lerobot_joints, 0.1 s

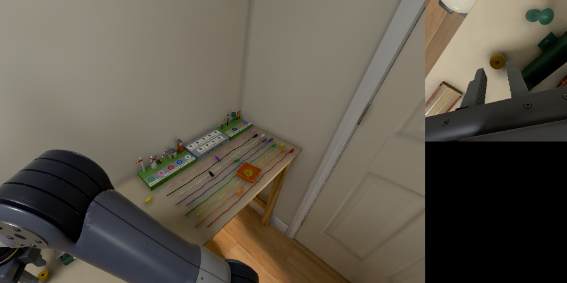R joints -39 44 72 0 64 -21, 462 334 830, 0 1 -100, 87 -49 0, 31. Torso joints 390. Base. Camera 6 98 1428, 59 -52 -62, -66 -75 0
{"j1.pos": -39.5, "j2.pos": 44.0, "j3.pos": 71.8, "j4.pos": 0.4, "j5.pos": 64.0, "j6.pos": -21.4, "grip.pos": 29, "t1.pos": 390.0, "forward.pos": 0.0, "left.pos": 0.0, "turn_left.pos": 0.0}

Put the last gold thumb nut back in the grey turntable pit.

{"j1.pos": -39.5, "j2.pos": 44.4, "j3.pos": 72.1, "j4.pos": 0.4, "j5.pos": 63.3, "j6.pos": -21.2, "grip.pos": 29, "t1.pos": 390.0, "forward.pos": 0.0, "left.pos": 0.2, "turn_left.pos": 0.0}
